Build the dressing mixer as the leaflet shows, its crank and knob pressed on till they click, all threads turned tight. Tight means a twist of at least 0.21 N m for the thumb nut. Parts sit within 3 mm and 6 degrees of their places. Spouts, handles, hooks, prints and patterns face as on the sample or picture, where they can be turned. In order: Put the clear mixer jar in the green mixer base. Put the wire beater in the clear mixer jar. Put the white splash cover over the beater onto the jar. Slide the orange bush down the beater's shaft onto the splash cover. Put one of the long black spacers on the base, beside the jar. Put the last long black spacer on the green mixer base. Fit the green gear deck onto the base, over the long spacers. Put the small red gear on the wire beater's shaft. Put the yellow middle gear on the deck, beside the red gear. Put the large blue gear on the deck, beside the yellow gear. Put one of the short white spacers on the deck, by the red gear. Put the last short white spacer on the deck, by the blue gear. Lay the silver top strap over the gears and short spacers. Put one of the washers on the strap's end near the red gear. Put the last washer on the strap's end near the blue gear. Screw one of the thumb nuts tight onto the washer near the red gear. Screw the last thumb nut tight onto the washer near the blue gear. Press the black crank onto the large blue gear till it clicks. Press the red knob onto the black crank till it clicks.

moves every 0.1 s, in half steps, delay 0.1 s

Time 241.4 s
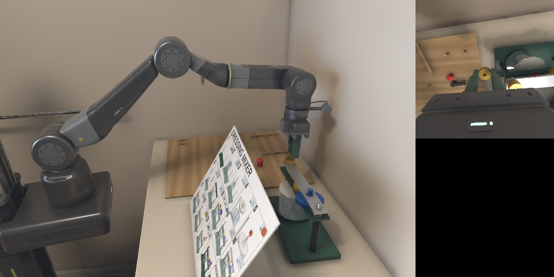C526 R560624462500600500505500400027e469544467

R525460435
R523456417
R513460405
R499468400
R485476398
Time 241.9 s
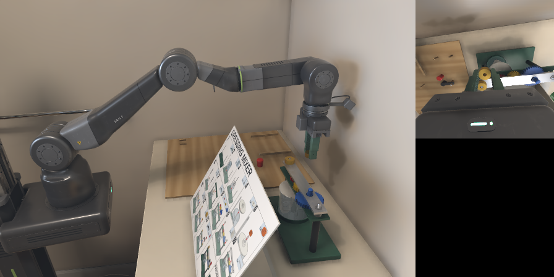C526 R566614438500600500505500400027e474550454

R477478399
R475480398
R475482398
R477482399
R476480403
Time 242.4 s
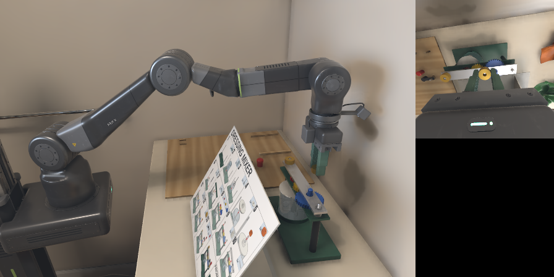C526 R561609412500600500505500400027e472548442

R480484417
R483490436
R488502461
R493510483
R497508495
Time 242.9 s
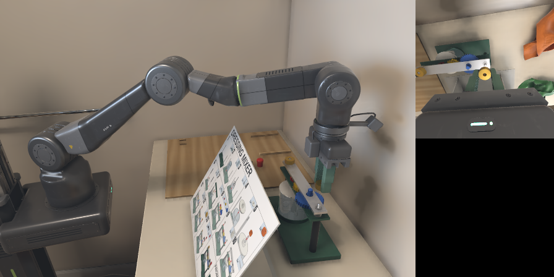C526 R557608394500600500505500400027e472551432

hold
hold
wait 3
R495498503
R495498505
hold
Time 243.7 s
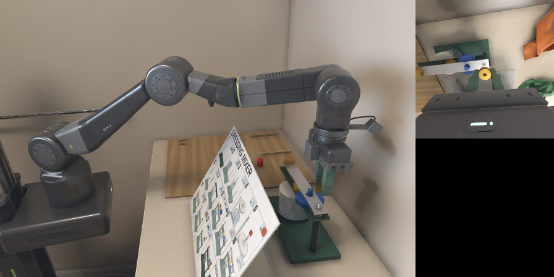C526 R557609394500600500505500400027e472551431

hold
hold
R498506502
R498516502
R498526502
R498530502
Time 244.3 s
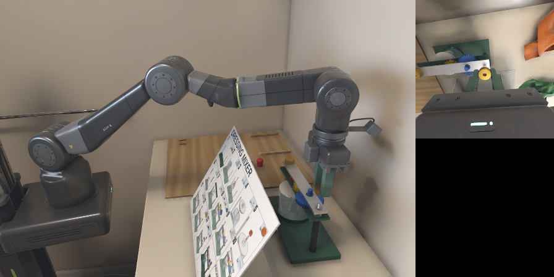C526 R557611394500600500505500400027e471551431

R498526502
R498520502
R498514502
R496512501
R496512501
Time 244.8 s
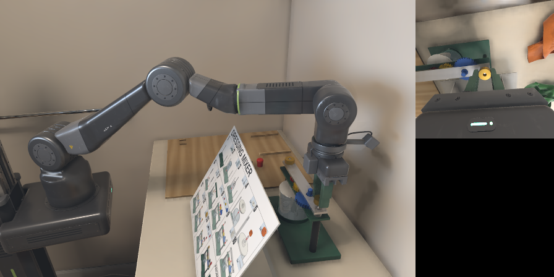C526 R557618394500600500505500400027e472551431

R498510502500506500500
R498504502500544500500
R498500502500584500500
R498500502500602500500
R498500502500604500500
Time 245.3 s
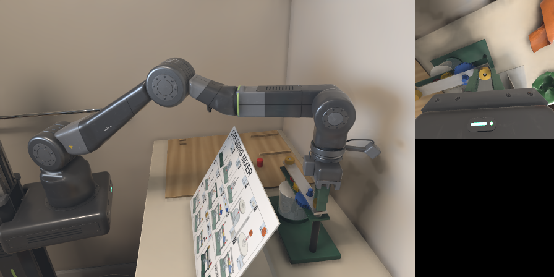C526 R557620394500600500473500404027e472552431

R498500502500604500500
R498500502500604500500
R498500502500606500500
R498500502500606500500
R498500502500604500500
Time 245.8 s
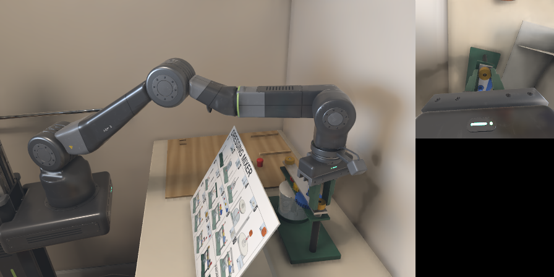C526 R557620394500600500404500471027e472552431

R498500502500604500500
R498500502500606500500
R498500502500606500500
R498500502500606500500
R498500502500604500500
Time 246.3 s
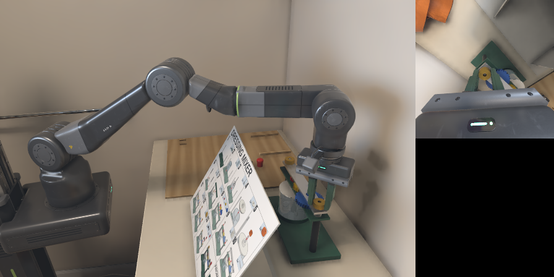C526 R556620394500600500424500565027e472551431

R498500502500604500500
R498500502500598500500
R498500502500562500500
hold
hold
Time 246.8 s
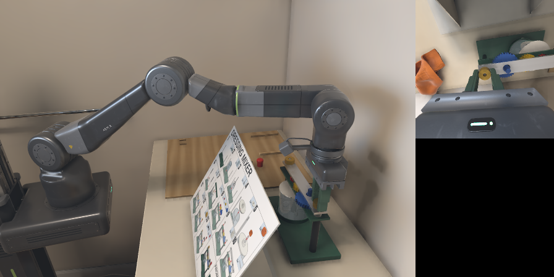C526 R556620394500600500500500600027e472551431

hold
R498498502500500500500
hold
hold
hold
R498498502500500500500
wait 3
R498500502500494500510
R498500502500484500507
R500500502500448500500
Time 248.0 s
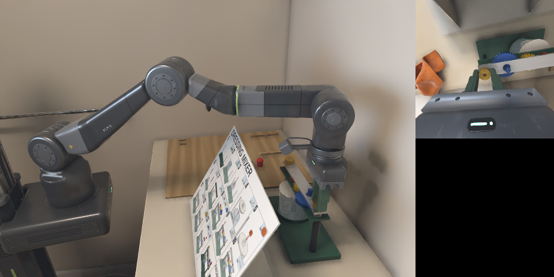C526 R556620394500600500496500600027e472551431

R500498502500410500500
R498498502500396500500
R496496501500394500500
R498496502500392500500
R498498502500392500500
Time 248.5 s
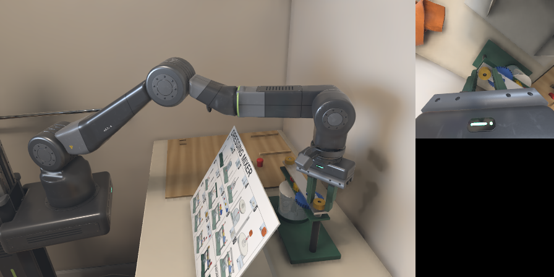C526 R556620394500600500423500564034e472551431

R498498502500392500500
R498496502500392498500
R498498502500392498500
R496498501500392500500
R496498501500392500500
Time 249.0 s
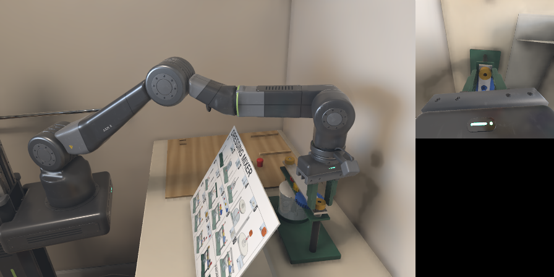C526 R557620394500600500406500467034e472551431

R498498502500394500500
R498498502498394500500
R498498502498392500500
R496496501500392500500
R496498501500392500500
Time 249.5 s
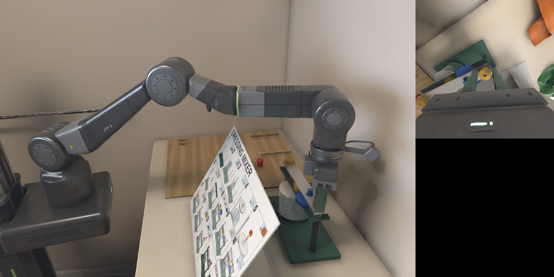C526 R557620394500600500480500402034e472551431

R498498502500392500500
R497498504500392500500
R498498502500392500500
R498496502500394500500
R498498502498394500500
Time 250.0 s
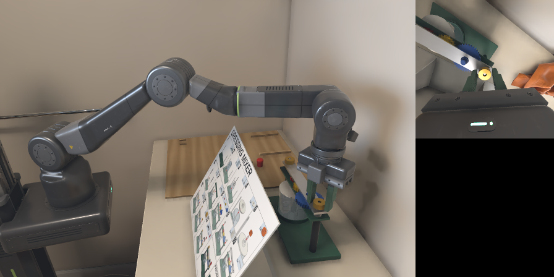C526 R557620394500600500580501440034e472552431

R498498502498392498500
R498498502500392500500
R496498501500392500500
R498498502500392500500
R498496502500392500500
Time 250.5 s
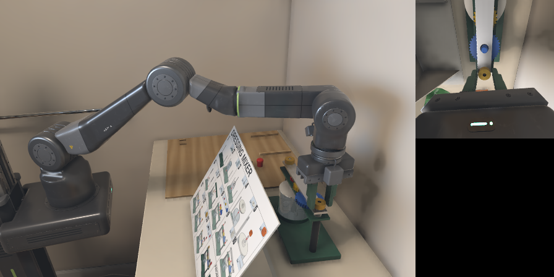C526 R557620394500600500596500528034e472551431

R498498502500392500500
R498498502500400500489
R496498501500434500500
R496498501500478498500
R498498502500538498500
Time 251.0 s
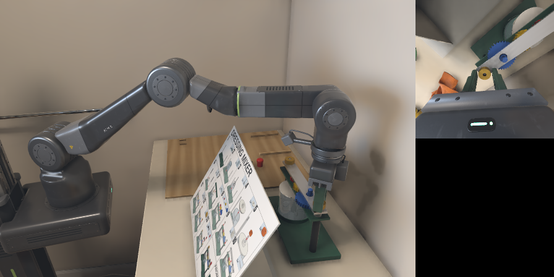C526 R557620394500600500547500588027e472551431

R498498502500586500500
R498496502500606500500
R498496502500610500495
R498496502500610500500
R498496502500610500500
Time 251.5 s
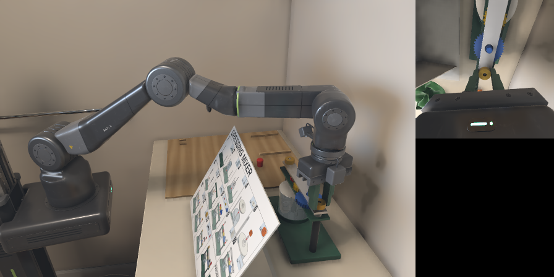C526 R556620394500600500597500524027e472551431

R498496502500608500500
R498496502500608500500
R498498502500610500500
R498498502500610500500
R498498502500610500500
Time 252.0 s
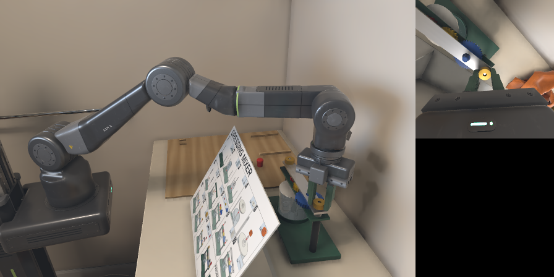C526 R556620394500600500562500422026e472551431

R498498502500610500500
R498498502500608500500
R498498502500608500500
R498498502500610500500
R498496502500610500500
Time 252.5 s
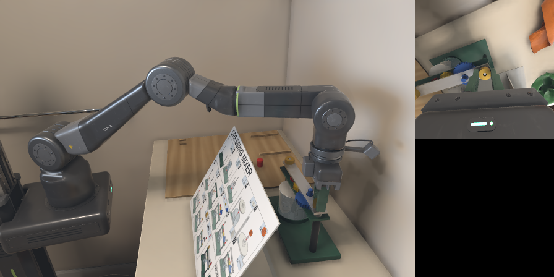C526 R556620394500600500474500404026e472551431

R498496502500608500500
R498496502500608500500
R498496502500610500500
R498496502500610500500
R498498502500610500500
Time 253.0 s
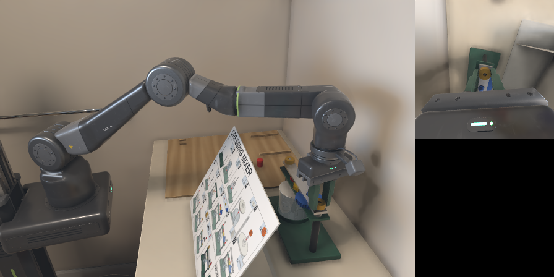C526 R556620394500600500403500474026e472551431

R498498502500610500500
R498498502500608500500
R498498502500608500500
R498498502500610500500
R498498502500610500510
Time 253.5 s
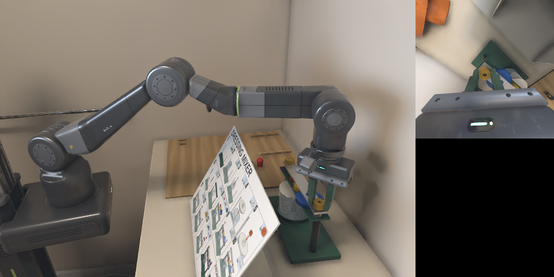C526 R557620394500600500429500570026e472551431

R498498502500610500508
R498496502500602500500
R498496502500562500500
R498498502500522500500
hold
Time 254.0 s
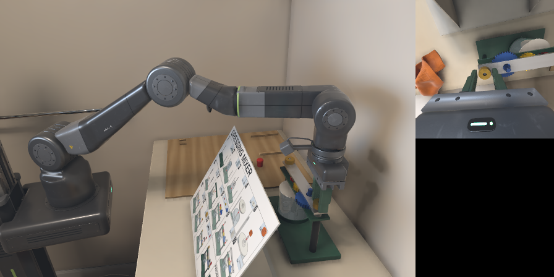C526 R557620394500600500501500600034e472552431

hold
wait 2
R496498501500454500500
R496498501500408500500
R498498502500392498500
R498498502500390498500
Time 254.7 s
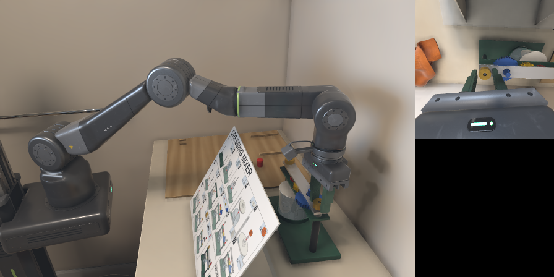C526 R556620394500600500468500595034e472552431

R498496502498392500500
R498496502498392500500
R497498504500392500500
R496498501500392500500
R496498501500392500500
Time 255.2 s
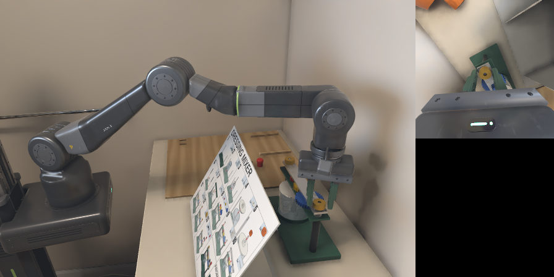C526 R557620394500600500402500521034e472551431

R496498501500390500500
R498498502500390500500
R498498502500392500500
R498498502500392500500
R498498502498392500500
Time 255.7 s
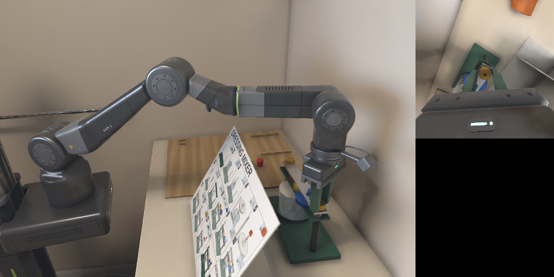C526 R557620394500600500441500420034e472551431

R498498502498392500500
R498496502500392500500
R496498501500392500500
R496498501500392500500
R498496502500392500500
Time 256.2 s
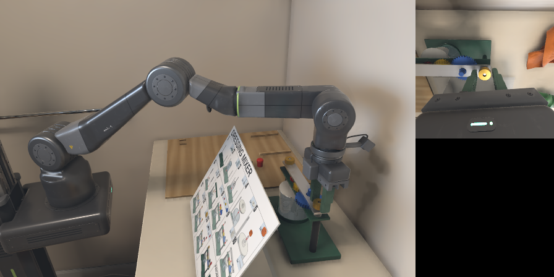C526 R557620394500600500529500404034e472551431

R498498502500392500500
R498498502498390500500
R498498502498390500500
R497498504500392500500
R498498502500392500500
